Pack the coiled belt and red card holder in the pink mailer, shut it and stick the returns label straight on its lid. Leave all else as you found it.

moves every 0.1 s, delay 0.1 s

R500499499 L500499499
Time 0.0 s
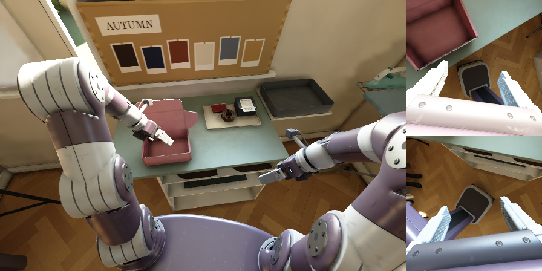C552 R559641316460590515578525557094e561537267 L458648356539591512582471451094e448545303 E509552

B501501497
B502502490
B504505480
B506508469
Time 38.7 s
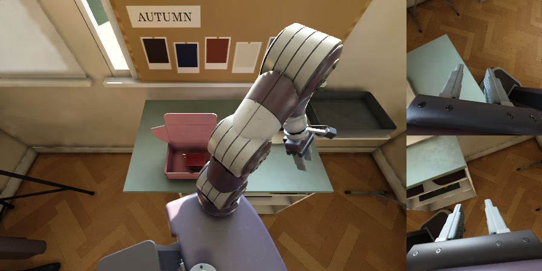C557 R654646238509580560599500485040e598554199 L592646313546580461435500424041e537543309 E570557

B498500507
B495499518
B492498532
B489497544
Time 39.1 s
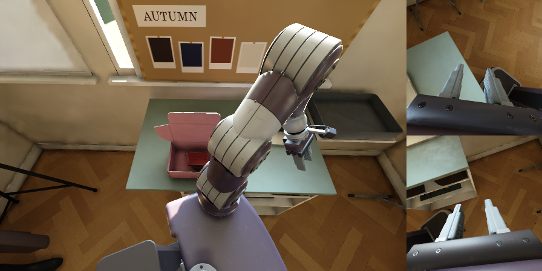C557 R654646238509580560599501485040e597554199 L592647313545580461435500424041e538543308 E570557

B486497555
B484496563
B483495570
B482495573
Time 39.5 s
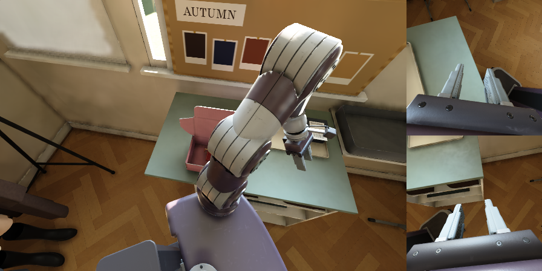C557 R654646238509580560599500485040e597554198 L592646313546580461435500424041e540543308 E570557

B481495575
B482495574
B483495569
B484496563
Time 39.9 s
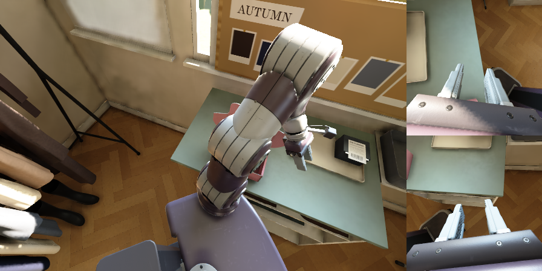C557 R654646238509580559599500485040e598554198 L592646313546580461435500424041e540543308 E570557

B486497555
B489497545
B492498533
B495499519
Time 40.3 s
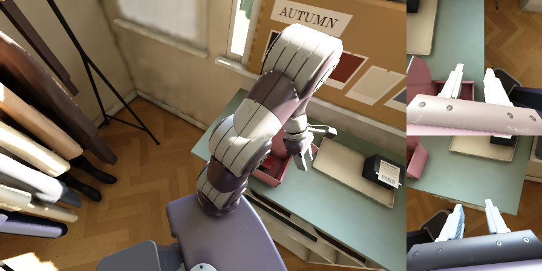C557 R654646238509580559599500485040e598554199 L592646313546580461435500424041e539543309 E570557

B498500508
B501502509
B503505521
B503507534
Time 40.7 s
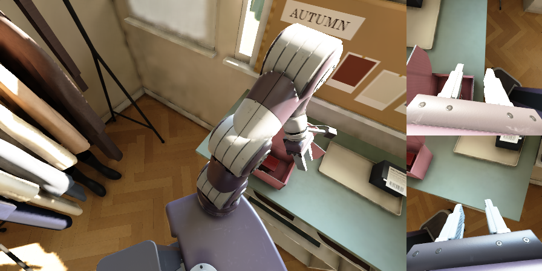C557 R654646238509580560599501485040e597554199 L592646313546580461435500424041e538543309 E570557

B504510546
B505512556
B506514564
B506515570
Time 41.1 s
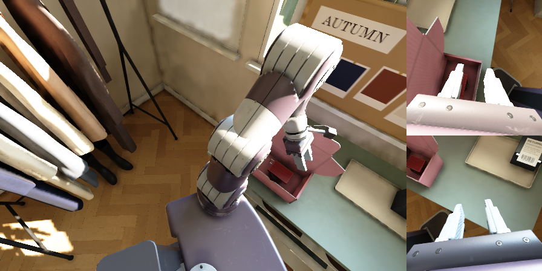C557 R654646238509580560599501485040e597554197 L592646313546580461435500424041e539543307 E570557

B506516574
B506516575
B506515572
B505514568
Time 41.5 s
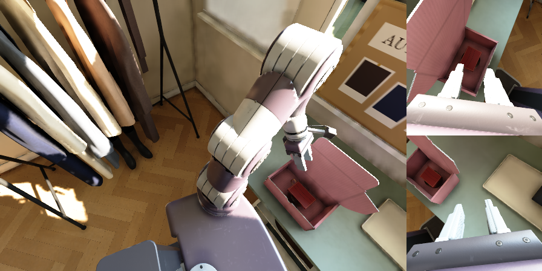C557 R654646238509580559599501485040e596554196 L592646313546580461435500424041e539543307 E570557

B505513562
R499499499 B505512553
B504509542
B502506530
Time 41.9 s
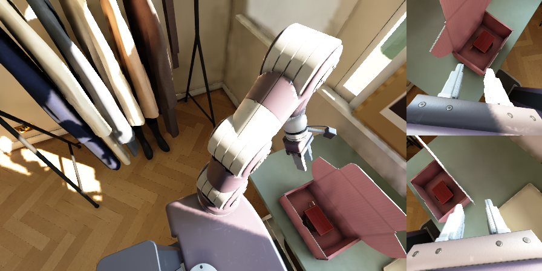C557 R654646238509580559599500485040e597554197 L592646313546580461435500424041e538543307 E570557

B501503517
L499498497500500500500
hold
hold
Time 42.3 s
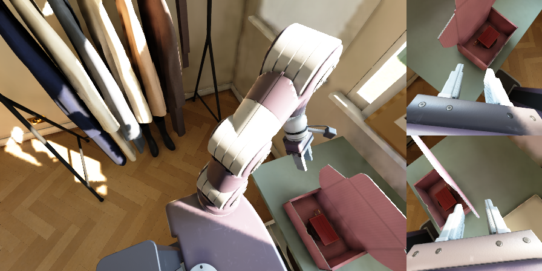C557 R654646238509580559599500485040e598554199 L592646313546580461435500424041e537543309 E570557

hold
hold
hold
hold
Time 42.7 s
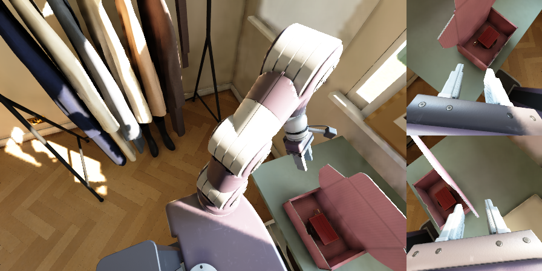C557 R654646238509580560599500485040e598554199 L592646313545580461435500424041e537543309 E570557

hold
E496500
E479499
E452497
E421495
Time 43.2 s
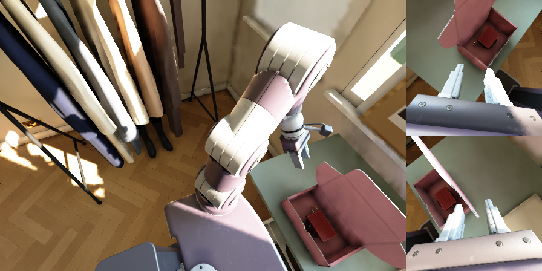C557 R653646245506580560599500489040e599554204 L588646317547580463439500421041e534543310 E567556

E392494
E368492
E350491
E341491
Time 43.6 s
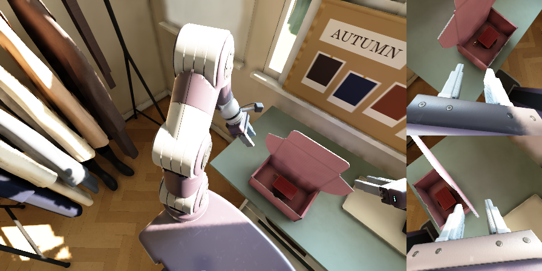C556 R636647301483580558596500528040e602554243 L549647343558580484473500404041e501544316 E545555

E339491
E346491
E360492
E383493
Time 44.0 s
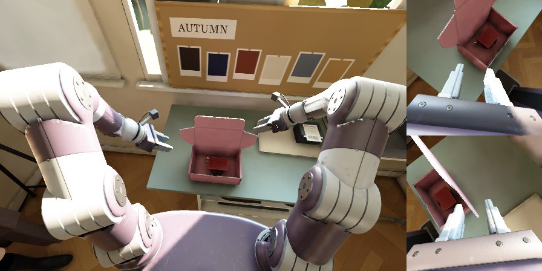C553 R548648375447580529550500587040e564555308 L456648343553580529548500412041e441545291 E501553

E412495
E444496
hold
hold
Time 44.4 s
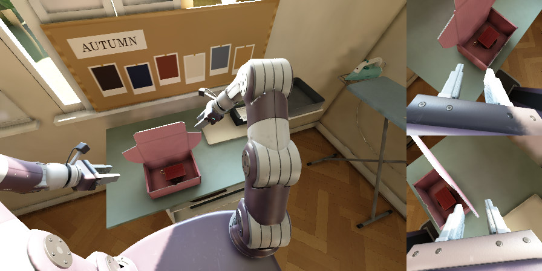C552 R492648382440580508514500599040e531556326 L418648319539580546577500436041e422545264 E479551

hold
hold
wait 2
R501499499 L499499505
R502499499 L498499512
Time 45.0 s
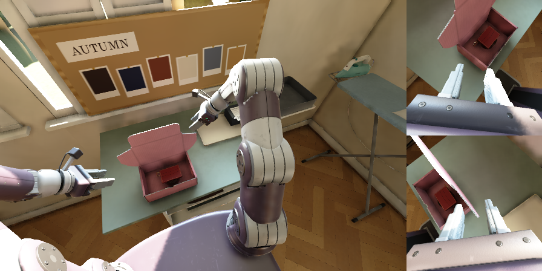C552 R488648381440580507512500599040e529556326 L416648317538580547578500438041e422545262 E478551

R504499499 L496500521
R506499500 L493500529
R507500500 L492499537
R507500500 L491499543
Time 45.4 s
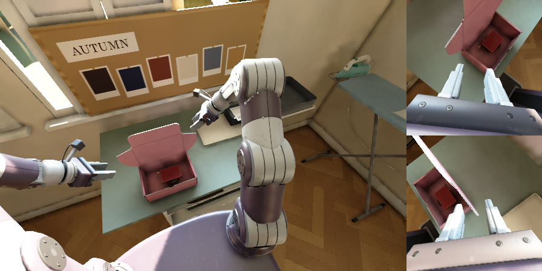C552 R490648381440580507512500599040e529556327 L414648326538580546578500437041e420548268 E478551

R507499499 L491499541501500500500
R506499499 L492499534
R504499498 L494498524
R503499498 L497499514
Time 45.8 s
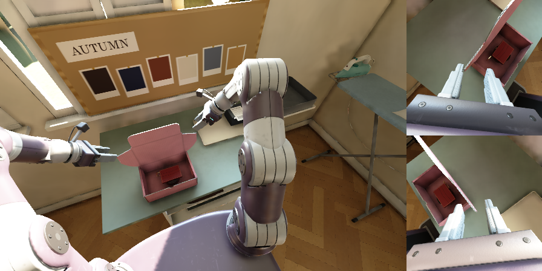C552 R493648381440580507512500599040e531556326 L410648343538580546578499437041e417553277 E478551

L499499507
R501499499
L500499499
hold
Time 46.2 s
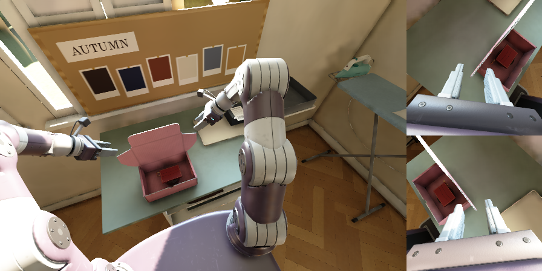C552 R493648381440580507512500599040e531556326 L409648347538580547578500437041e416555280 E478551

L500500499500501500500
R498501498501498501500 L502501499501503500500
R494504496501496501500 L505504500501505499500
R491510495500494501500 L508510502501507499500
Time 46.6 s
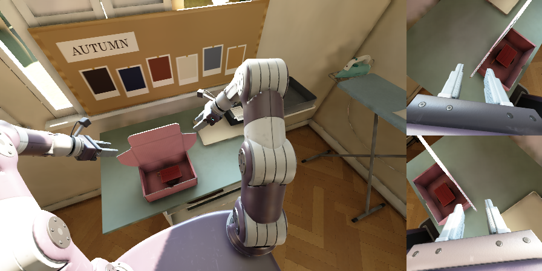C552 R493648381440579507511500599040e531556327 L409649348539580546577500436041e416555280 E478551

R489515495500493502500 L509515503502508499500
R489519495501493502500 L509520502502507499500
R491522495501495501500 L508523502501506499500
R495523497500498501500 L505524501
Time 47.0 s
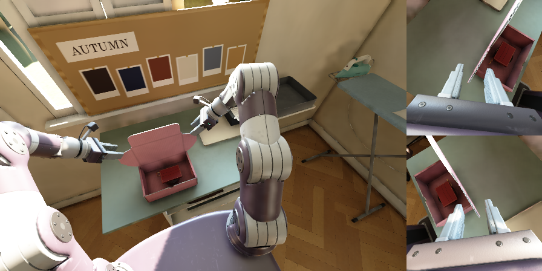C552 R488656379438578500500500600040e529561331 L413657349546578543568500427041e414560284 E478551

R497523498 L503523500
R499520497 L503519498
R501515495501500500468 L503515496501500501466
R502510492501501500500 L503510493501499500500
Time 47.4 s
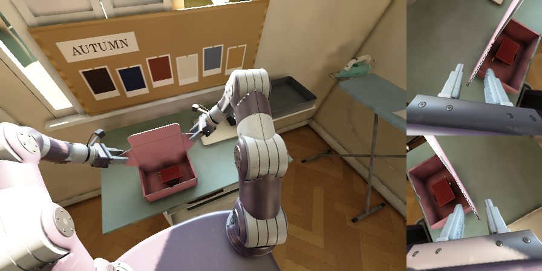C552 R487666378437578499499500600038e528567335 L414666349547578542567500426041e412567289 E478551

R503505490500503500500 L504505490500497500500
R503504489500507499500 L505502490500493500500
R501503490500511499500 L507500492500489500500
R500502490500516500500 L507500493499485500500
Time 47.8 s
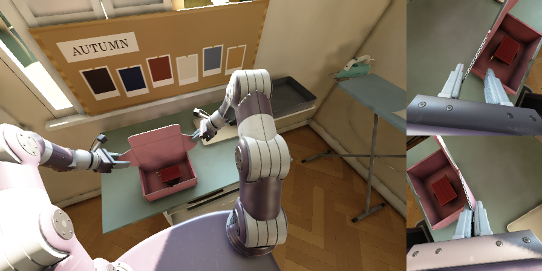C552 R488668375437578504506499600008e528567335 L416669346543578546573501431026e412567288 E478551

R498501489500519500500 L510500493499482500500
R497501488499521500500 L511499494500479500500
R495500489499522500500 L511498495501478500500
R495500490500523500500 L510499496500478500497
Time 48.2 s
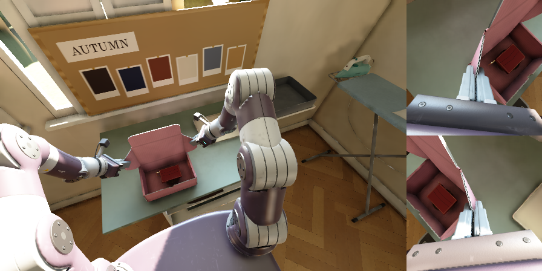C552 R487668371441578522534500594007e527562328 L419669343528578556589500455007e417563285 E478551

R495501490500523500500 L509499497500478500504
R494501491500522499500 L510499498500478500500
R494500491500521499500 L510498498500479500500
R494500491500515500500 L509498498500482500500
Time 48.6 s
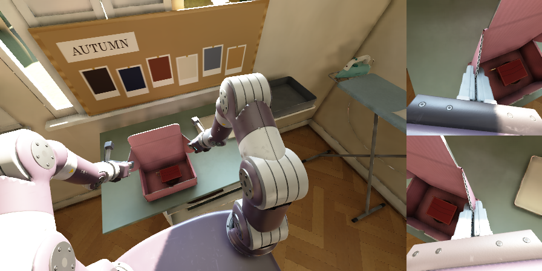C552 R485668368452578540563499577008e522560319 L423669343508578562599500487007e427561281 E478551

R493500491500509500505 L507499499501486500500
R492500492500500500500 L505499500501491500500
R492499492500492500507e498500499 L503498500500495500500e506499501
R493499493500487501500 L502498500500497500500
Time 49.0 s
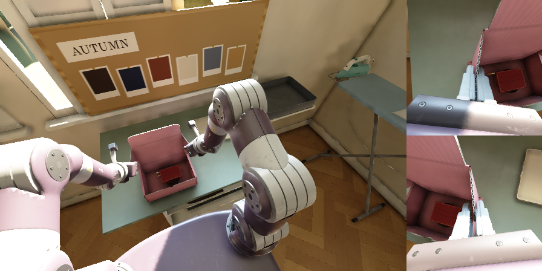C552 R482669365455578544569499572020e518560314 L425669342496578563600500506007e435562278 E478551

R493499493500485501508
R494499492500484500500
R494498492500483500509
R495499493500485501500
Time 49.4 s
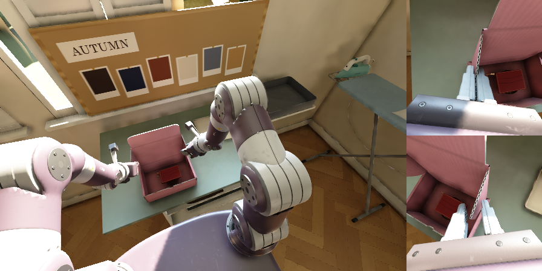C552 R480669362447578533552499586038e519560316 L425669342495578562600500508007e436561278 E478551

R496499494500487501508
R498499496500490500500
R498499497500494500500
R499499498500497501500
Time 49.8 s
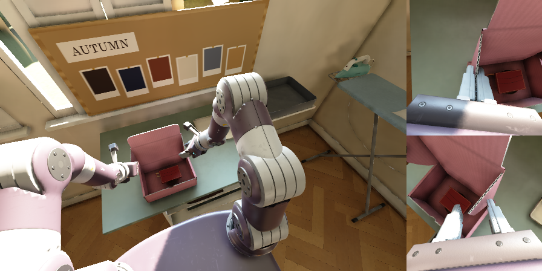C552 R478669360442578523536500593046e520561320 L425669342495578562600500508007e436561278 E478551

hold
hold
hold
R502499500 L500499501501502500500
R505498502 L499499501501504500500
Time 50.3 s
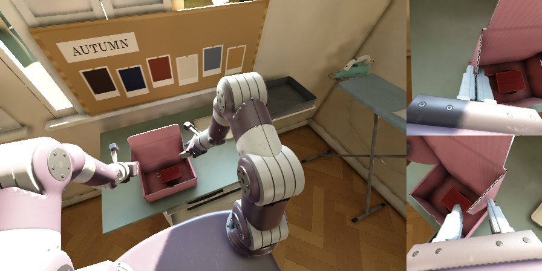C552 R478669360441578522534500594046e520561321 L425669342495578562600500508007e436561278 E478551

R509496505 L498499500500506500500
R512493507 L497499500500509500500
R513486508501499500500 L497499500500511500500
R513479507501498500500 L496499499500512500500
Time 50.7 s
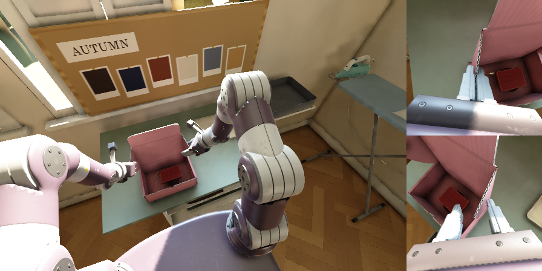C552 R482668362441578522535500594046e523560321 L424669342501578563600500498007e433561279 E478551

R509472510500497500500 L496499499500511500500
R502469515500495500460 L496499499501510500500
R496468524500495500460 L497499499501507500500
R492470532500496501460 L498499499500504500500
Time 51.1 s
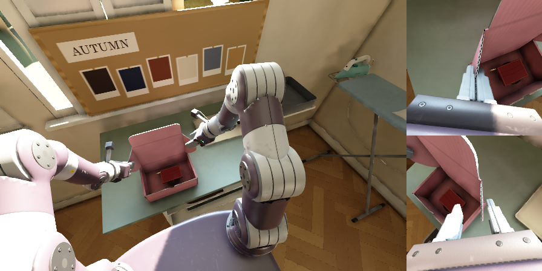C552 R485656367440577519530499595041e527554319 L423669342511578562598500481006e427561281 E478551

R488471537500497501500
R485473537500497501500
R479477529500496501500
R473482517501496502500
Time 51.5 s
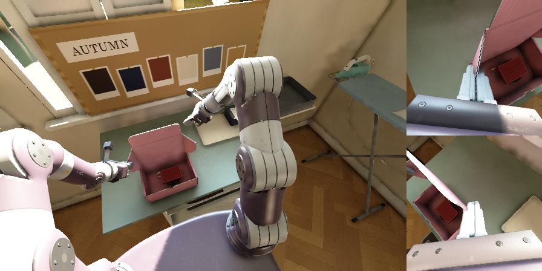C552 R480644383438577516524500597000e525553323 L422669342514578561598500478006e426561281 E478551

R466487502501495502500
R460492488501494503500
R455496479501493503500
R453498475501493503500
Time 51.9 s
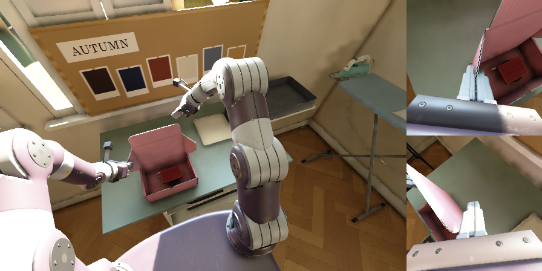C552 R466639385435576511516500599000e519555324 L422669342514578561598500478006e426561281 E478551

R452499473500493503500
R453499472500493503500
R456499472500494503500
R461499473500494503500
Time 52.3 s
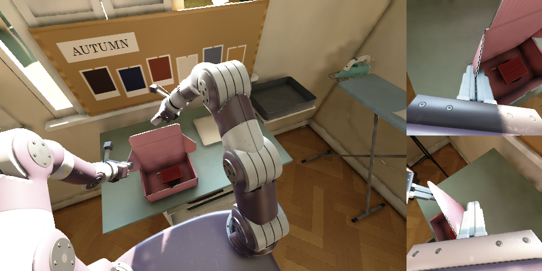C552 R448638375432574505507500600000e510556321 L422669342514578561598500478006e426561281 E478551

R471499474500495503500
R483500474501497502500
R495502475
R504503476500499499500
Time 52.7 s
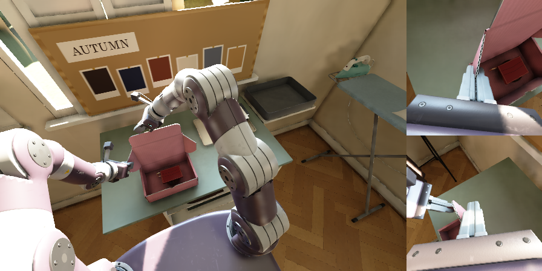C552 R432638363430571500499499600000e504556317 L422669342514578561598500478006e426561281 E478551

R508506477499499497500
R507510479499500496500
R506516481500500495500
R505521483499500495500
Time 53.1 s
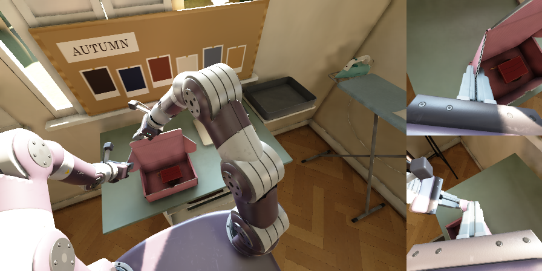C552 R434640354432573500499499600000e505553313 L422669342514578561598500478007e426561281 E478551

R504523487499500495500
R503523491500499495500
R502523495
R501521499
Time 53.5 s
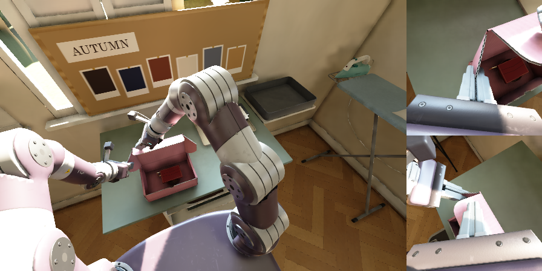C552 R435648349437578499498499600000e503554312 L422669342513578561598500478007e426561282 E478551

R501518501500500499500
R501515502 L501498499
R502510501
R503505497
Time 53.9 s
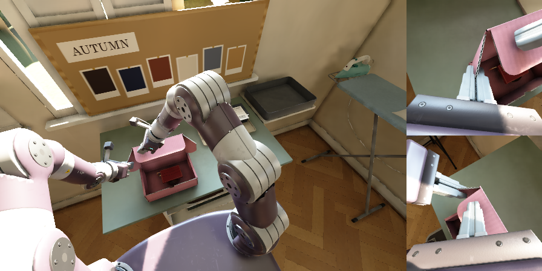C552 R435655349438578499498499600000e500558315 L422669342514578561598500478006e426561282 E478551

R507498487
R512492478
R519486474501498500500
R527483475503495500500
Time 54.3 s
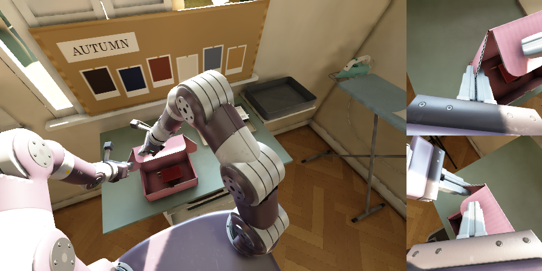C552 R437653345438579500498499600000e503555311 L422669342514578561598500478007e426561281 E478551

R535484484508489500500
R542487495512484500500
R548491508515480501500
R553493517518476501500e526494505
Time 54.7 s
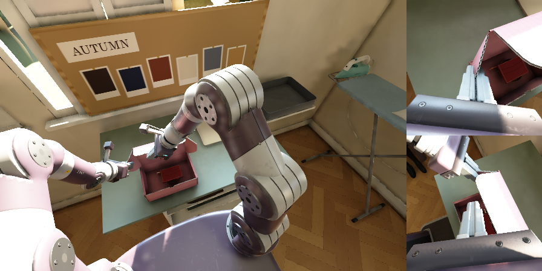C552 R451647339437578500484487598000e513548304 L422669342514578561598500478007e426561282 E478551

R554493521520475501500e525496507
R552494523521475501500e524500507
R544496525522475500500e519504509
R535498527522476499540e514505513
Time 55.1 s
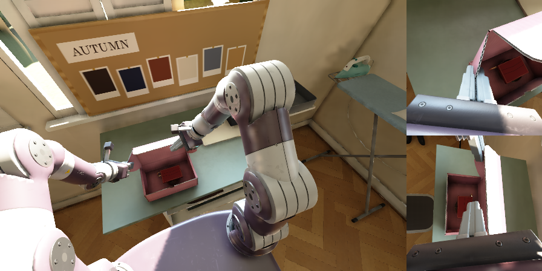C552 R473644347436576500452460578000e524547306 L422669342514578561598500478007e426561281 E478551

R524502530523477498540e509507517
R515505533524477498540
R509507535524478497538
R506507534523479497500
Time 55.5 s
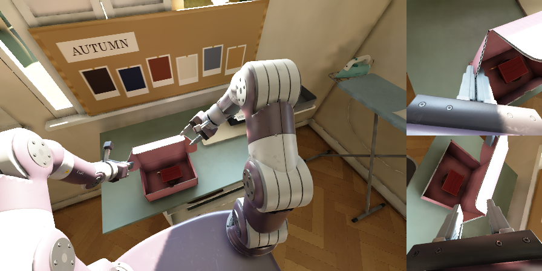C552 R484644359436577503432442545046e528549313 L422669342514578561598500478007e426561281 E478551

R504506531522481497500
R504505526519484497500
R503504519514489498500
R502502512509493499500
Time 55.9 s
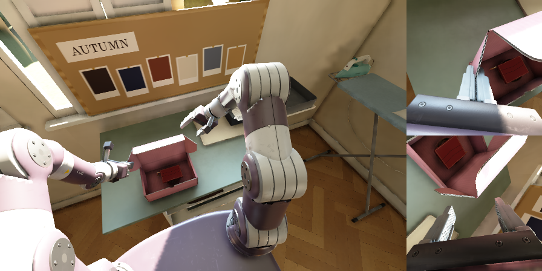C552 R486647374438578509422438498075e528555319 L422669342514578561598500478007e426561281 E478551

R501500506
R501499501502499499500
hold
hold
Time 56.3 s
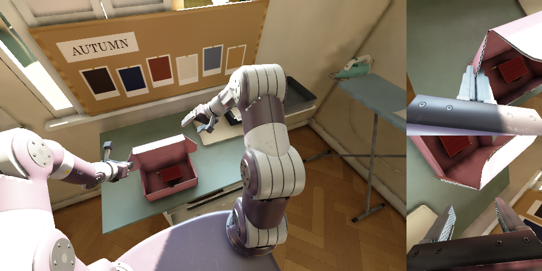C552 R486648377438578511422439487075e529556321 L422669342514578561598500478007e426561281 E478551

R498502498499501500500
R495506497
R491509494
R489510491500501501500
